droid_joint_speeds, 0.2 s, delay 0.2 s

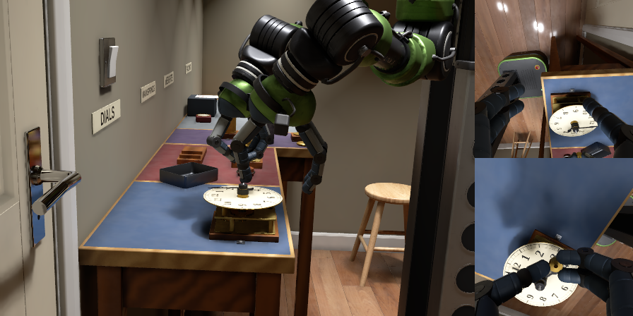R joints -57 8 89 -20 -62 -149, 374 177 108, 0 -2 -100, -86 -51 1, 7, tips 0 -13 129, 12 12 130, -12 11 130. L joints 54 -11 113 43 -92 125, 328 405 142, -1 -24 -97, 98 -19 3, 74, tips 0 46 146, 12 -45 147, -12 -46 146. Torso joints 816. Base. Camera 417 1187 349, -4 -97 -23, -100 3 3

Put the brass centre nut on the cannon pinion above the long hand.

[-0.03, 0.09, -0.20, 0.07, 0.14, -0.08, 0.97, 0.000, 0.000, 0.000, 0.000, 0.000, 0.000, 0.000, 0.000, 0.000, 0.00, -0.01, 0.01, 0.00, 0.00, 0.00, 0.41, 0.000, 0.000, 0.000, 0.000, 0.000, 0.000, 0.000, 0.000, 0.000, 0.000, 0.000, 0.000, 0.00]
